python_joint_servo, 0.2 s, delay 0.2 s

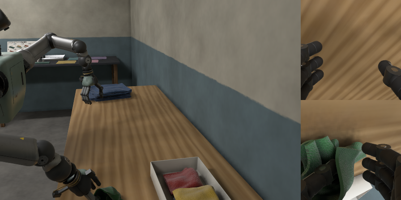R joints 104 98 -125 113 -38 14 3, 447 -401 56, 42 50 -76, -29 87 40, 31, tips 0 -25 145, 23 24 147, 0 23 146, -23 24 147. L joints 133 65 -125 126 -78 8 3, 456 330 199, 17 0 -98, 81 57 14, 79, tips 0 49 145, 23 -48 147, 0 -48 147, -23 -48 147. Torso joints 705. Base. Camera 482 -1301 674, 18 94 -29, 98 -19 0
right.servo_j([1.807, 1.715, -2.190, 1.964, -0.658, 0.253, 0.053])
right.gripper.move(0.031)
right.move_thumb(0.000, -0.025, 0.145)
right.move_index(0.023, 0.024, 0.147)
right.move_middle(0.000, 0.023, 0.146)
right.move_ring(-0.023, 0.024, 0.147)
left.servo_j([2.314, 1.126, -2.177, 2.208, -1.363, 0.137, 0.055])
left.gripper.move(0.079)
left.move_thumb(0.000, 0.049, 0.145)
left.move_index(0.023, -0.048, 0.147)
left.move_middle(0.000, -0.048, 0.147)
left.move_ring(-0.023, -0.048, 0.147)
torso.move(0.705)
base.move(0.000, 0.000, 0.000)

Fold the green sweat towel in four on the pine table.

right.servo_j([1.802, 1.708, -2.192, 1.946, -0.652, 0.264, 0.046])
right.gripper.move(0.015)
right.move_thumb(0.000, -0.017, 0.145)
right.move_index(0.023, 0.015, 0.147)
right.move_middle(0.000, 0.015, 0.147)
right.move_ring(-0.023, 0.015, 0.147)
left.gripper.move(0.080)
